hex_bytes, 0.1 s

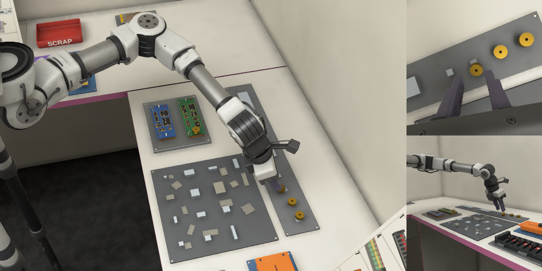R 181 971 759, 40 91 6, 9 3 -100, 34. Base. Camera 1018, 0 73 69, 100 0 0

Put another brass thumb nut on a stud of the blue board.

8018098017FC8017F1B1E800800800
